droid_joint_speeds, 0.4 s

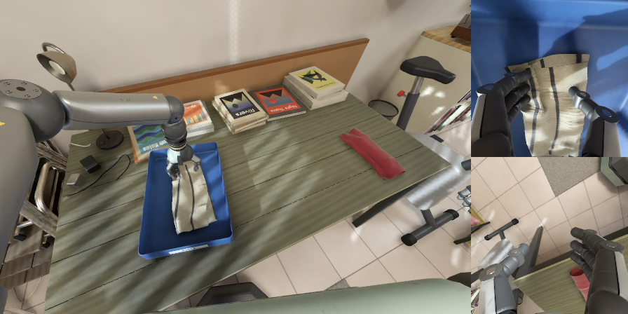R joints 119 86 -128 48 -84 8 -31, 337 -790 123, -2 0 -100, 12 99 0, 69, tips 0 -44 145, 23 42 146, 0 42 147, -23 42 147. L joints 97 16 -125 75 -61 12 -116, 627 148 25, 1 5 -100, 7 -100 -5, 64, tips 0 41 145, 23 -40 147, 0 -40 147, -23 -40 146. Torso joints 679. Base. Camera 159 -11 662, 63 -6 -78, -10 -99 0

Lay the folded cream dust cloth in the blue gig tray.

[0.01, 0.01, 0.00, 0.00, 0.00, -0.01, 0.00, 0.45, 0.000, 0.000, 0.000, 0.000, 0.000, 0.000, 0.000, 0.000, 0.000, 0.000, 0.000, 0.000, 0.00, 0.00, 0.00, 0.00, 0.00, 0.00, 0.00, 0.48, 0.000, 0.005, 0.001, 0.000, -0.006, 0.001, 0.000, -0.005, 0.001, 0.000, -0.003, 0.001, 0.000, 0.000, 0.000, 0.000]
